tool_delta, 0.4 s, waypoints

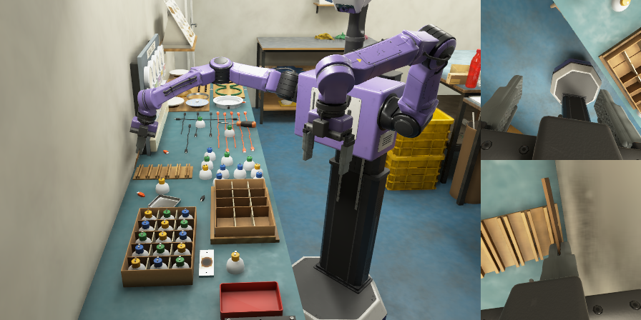R -384 667 1444, -28 96 -2, -96 -28 -8, 2. L 209 439 892, 0 100 0, -70 0 71, 94. Base. Camera 778, 0 44 90, 100 -1 0

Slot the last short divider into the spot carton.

R617401457509512450502 L501500500 B500500500
